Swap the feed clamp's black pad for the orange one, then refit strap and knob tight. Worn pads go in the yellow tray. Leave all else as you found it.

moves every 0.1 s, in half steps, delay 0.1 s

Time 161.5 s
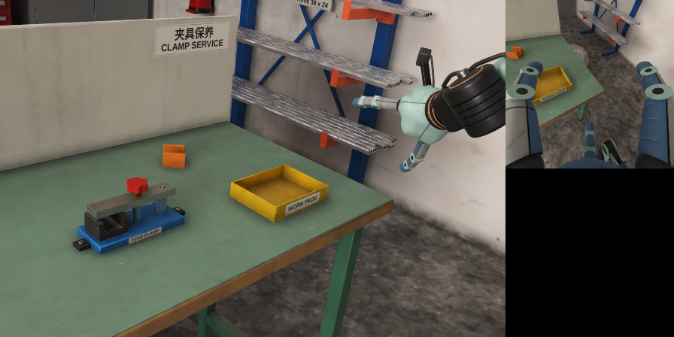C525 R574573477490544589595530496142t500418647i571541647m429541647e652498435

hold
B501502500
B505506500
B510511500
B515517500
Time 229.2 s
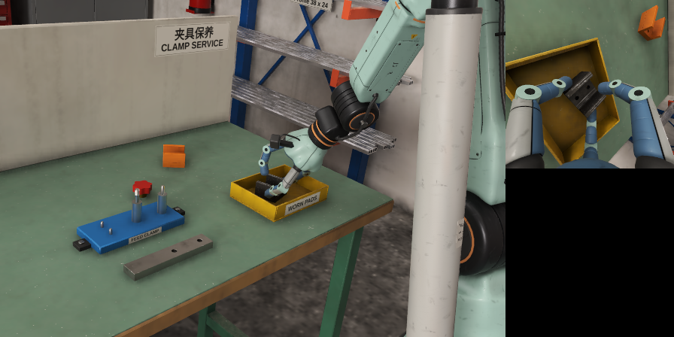C525 R524623510450581530510471595054t500460647i522513643m466523646e575502444

R498496501t500484500i523513503m484507500
Rt500490500m491503500
Rt500499500
Rt500501500i504502500
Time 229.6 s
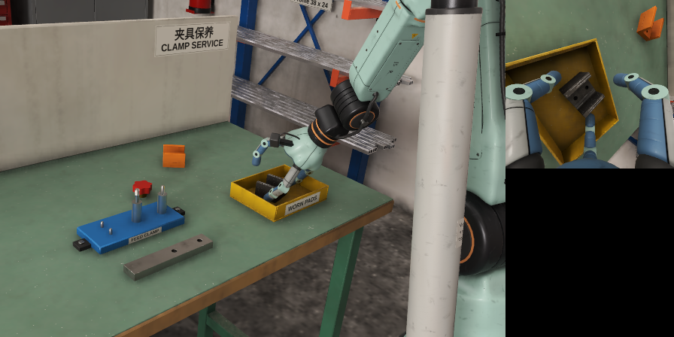C525 R524622510450581530510471595093t500444647i545526647m451529647e575502443

hold
hold
R500494500
R500486500
R500476500
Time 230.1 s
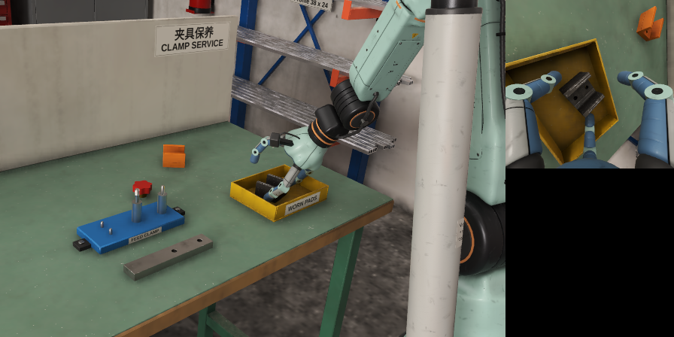C525 R524622510450581530510471595094t500445647i547527647m452528647e575501443

R500466500
R500458500502498499500
R496458501505492497500t500508500i493496500m507496500
R487466506516482494500t500512500i490494500m510494500
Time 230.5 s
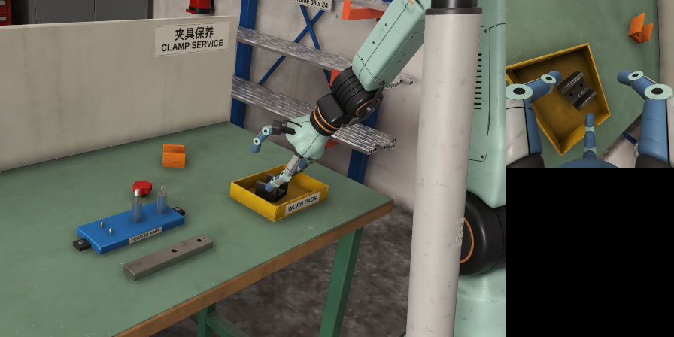C525 R524614510450581531510470595094t500445647i547527647m452528647e578500437

R476476511525470490500t500511500i490494500m510494500
R465486516536456485500t500512500i490494500m510494500
R457494519547444480500t500512500i490494500m510494500
R454498521552440477500t500512500i490494500m511494500
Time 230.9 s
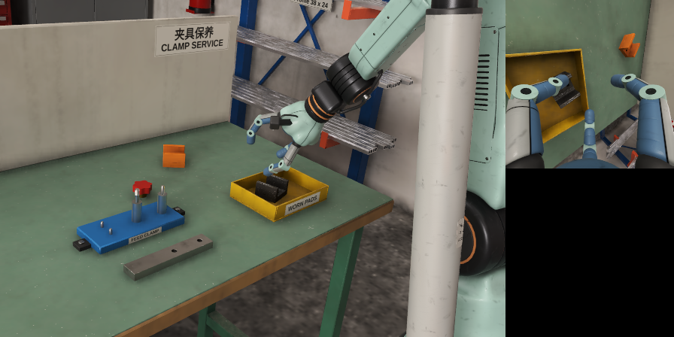C525 R519609513449579534486453587070t500457647i537521647m462522647e579499435

R452500522553438474500t500513500i489494500m511494500
R452500522550436471500t500506500i491495500m510494500
R454498521546436472500t500506500i495497500m505497500
R451500521546434472500t500502499i499499499
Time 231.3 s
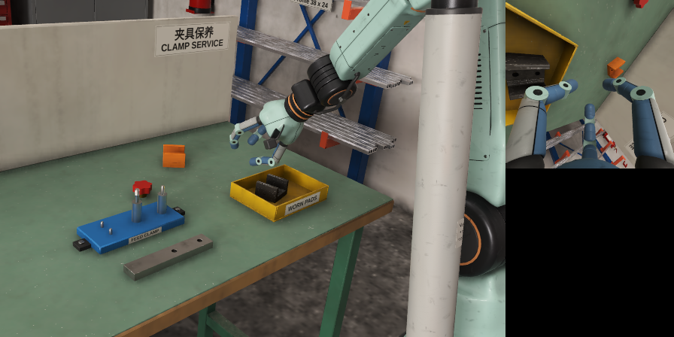C525 R507609518446575539437434540040t500472647i524514647m475514647e574501442

R452500522546436472500t500509498i492495497m508495497
R452498522545436470500t500502499i497499499m503498499
R454498521543438471500t500506498i491495497m509495496
R452500522543436471500t500497501i502501501m498501501
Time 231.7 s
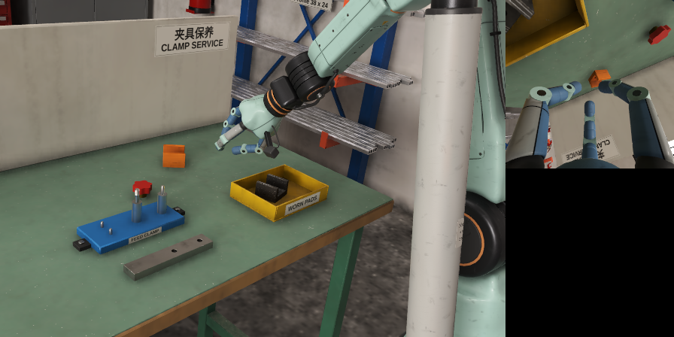C525 R498608522445574538418444489028t500478646i520511645m481511645e570504446

R452500522540438470500
R454502521537440468500
R457504519528444467500
R462508516518450462500i501501501
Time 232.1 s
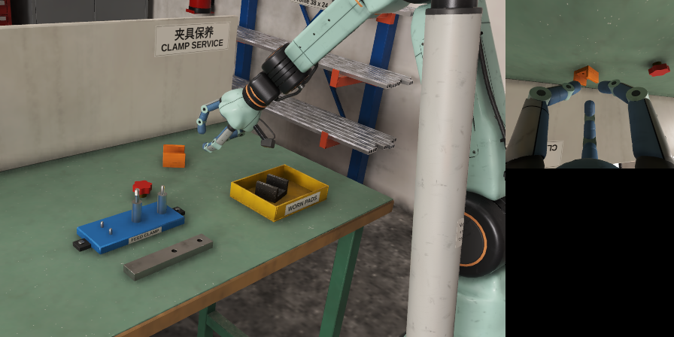C525 R486609527446577533429479433032t500475646i521512646m479512646e563509454

R468512514511456459500
R468514517505454458500
R466514518502450453500
R465518519497446452500
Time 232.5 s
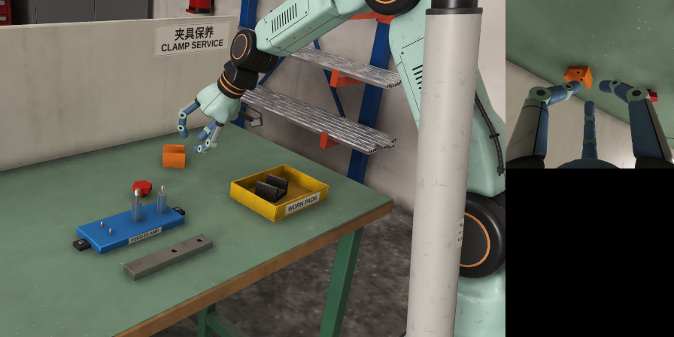C525 R479612531463590522455503411033t500475646i522513647m479512646e553517461

R463518520493444454500
R463516517489444459500
R468514514488452467500
R476510511489462476500
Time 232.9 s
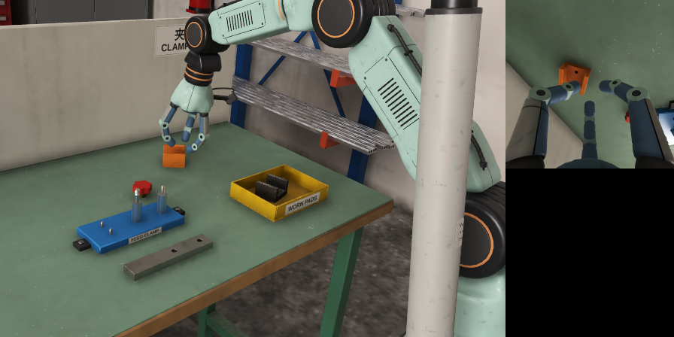C525 R472616534490599506497505400033t500475646i522513647m479512646e537537472

R486506507492476484500
R492504503497488492500
R497502502499496498500
hold
